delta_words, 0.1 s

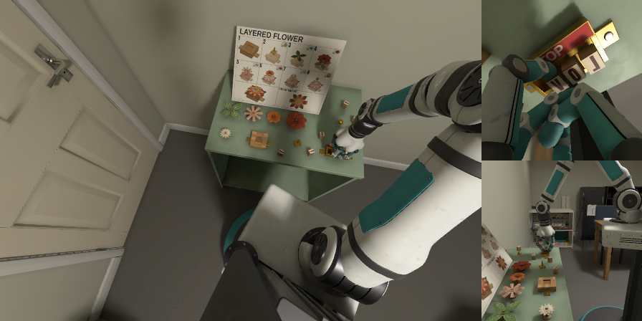R 402 745 326, -1 100 -8, -19 -8 -98, 15, tips 0 -24 146, -20 7 93, 6 10 147, -6 9 147, 13 4 122. Base. Camera 781, 0 93 36, 100 0 0

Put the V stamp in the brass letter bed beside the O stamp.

R down 1 tipaway 0 open 12t500492500i500500501m503504500r497504500l502500498
